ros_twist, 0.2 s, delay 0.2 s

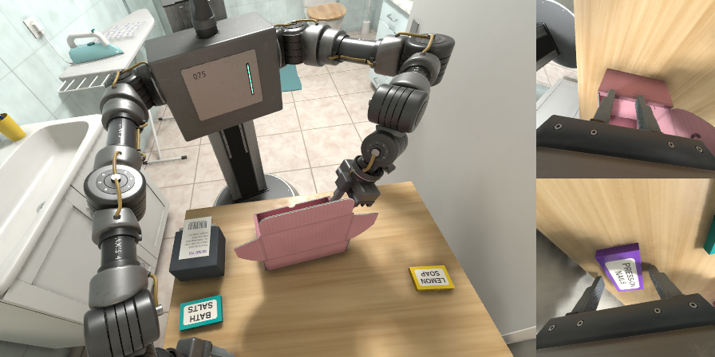R 769 -242 19, 25 41 -88, -92 39 -8, 77. L 540 149 81, -6 -38 -92, 99 -17 1, 36. Base. Camera 835 -93 645, -63 15 -76, 36 92 -12

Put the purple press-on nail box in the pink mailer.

right_twist: {linear: {x: 0.002, y: -0.001, z: 0.002}, angular: {x: 0.00, y: 0.00, z: 0.00}}
right_gripper: {position: 0.051}
left_twist: {linear: {x: 0.000, y: 0.000, z: 0.000}, angular: {x: 0.00, y: 0.00, z: 0.00}}
left_gripper: {position: 0.036}
cmd_vel: {linear: {x: 0.000, y: 0.000}, angular: {z: 0.00}}
